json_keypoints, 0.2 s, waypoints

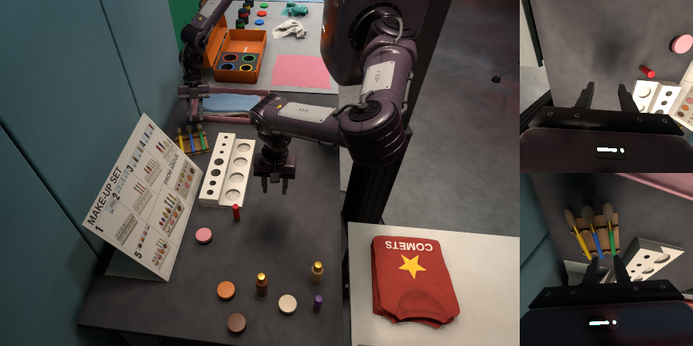R 558 -164 111, 7 41 -91, -99 -3 -9, 26. L 333 265 161, 0 0 -100, 97 -26 0, 44. Base. Camera 442 918 963, -7 -67 -74, -99 14 -3
{"right": {"points": [549.3, -213.5, 220.1, 581.0, -163.6, 113.1, 535.0, -165.2, 108.8]}, "left": {"points": [332.2, 264.4, 281.5, 363.6, 256.5, 161.6, 301.9, 272.9, 161.4]}, "base": [0.0, 0.0, 0.000]}

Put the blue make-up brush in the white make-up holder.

{"right": {"points": [567.9, -240.1, 199.1, 600.3, -178.1, 98.9, 554.6, -181.5, 92.6]}, "left": {"points": [332.3, 264.1, 281.3, 363.7, 256.1, 161.4, 301.9, 272.6, 161.2]}, "base": [-0.1, 0.1, 0.000]}
